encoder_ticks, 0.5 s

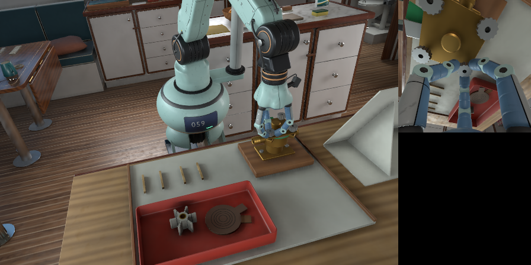R joints -12 19 95 -2 57 20, 477 102 134, 0 0 -100, 99 -11 0, 18, tips 0 -17 146, 15 7 146, -15 8 146. Torso joints 248. Base. Camera 1074 -208 593, -81 15 -56, 24 97 -8
1910,2266,3132,2021,2693,2271,18,0,-17,146,15,7,146,-15,8,146,248,0,0,2048

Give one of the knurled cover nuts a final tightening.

1911,2264,3133,2023,2692,2972,3,0,-8,141,1,5,140,-4,1,140,248,0,0,2048
